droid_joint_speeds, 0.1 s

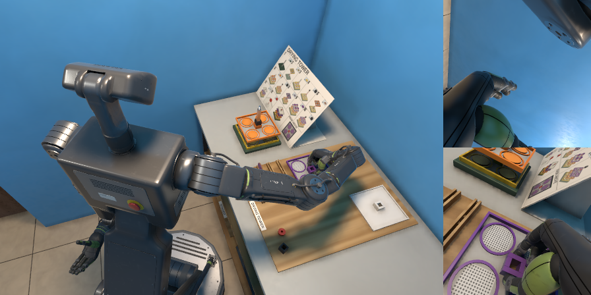R joints 34 62 -32 44 -70 74 113, 437 -534 834, -14 21 -97, 83 55 0, 14, tips 15 25 124, 15 65 125, 6 44 70, -10 40 62, -21 39 56. L joints 8 17 -120 27 117 -98 -7, -144 284 701, -64 16 75, 77 15 62, 96, tips 15 12 123, 21 -106 124, 4 -106 125, -13 -107 122, -28 -104 102. Torso joints 457. Base. Camera -364 -386 1854, 61 19 -77, 29 -96 -1

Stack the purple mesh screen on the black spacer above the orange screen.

[-0.03, 0.13, 0.02, 0.22, 0.04, 0.01, 0.16, 1.00, 0.000, 0.000, 0.000, 0.000, 0.000, 0.000, 0.000, 0.001, -0.012, 0.000, -0.001, -0.012, 0.000, 0.000, 0.000, 0.00, 0.00, 0.00, 0.00, 0.00, 0.00, 0.00, 0.00, 0.000, 0.000, 0.000, 0.000, 0.000, 0.000, 0.000, 0.000, 0.000, 0.000, 0.000, 0.000, 0.000, 0.000, 0.000, 0.000, 0.000, 0.000, 0.00]
